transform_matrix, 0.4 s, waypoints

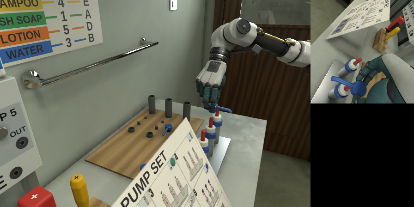R 402 -325 204, 0 0 -100, 34 94 0, 24, tips 14 25 124, 23 65 125, 6 64 125, -10 43 56, -22 42 51. Base. Camera 423 332 515, 23 -87 -43, -97 -24 -3
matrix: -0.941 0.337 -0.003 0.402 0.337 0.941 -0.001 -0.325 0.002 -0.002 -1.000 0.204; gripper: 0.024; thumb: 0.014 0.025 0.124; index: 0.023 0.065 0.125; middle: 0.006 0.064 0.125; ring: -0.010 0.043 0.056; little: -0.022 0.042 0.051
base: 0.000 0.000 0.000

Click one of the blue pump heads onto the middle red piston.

matrix: -0.942 0.337 0.000 0.404 0.337 0.942 0.007 -0.312 0.002 0.007 -1.000 0.197; gripper: 0.010; thumb: 0.018 0.047 0.118; index: 0.022 0.054 0.121; middle: 0.005 0.055 0.121; ring: -0.010 0.043 0.055; little: -0.021 0.042 0.051
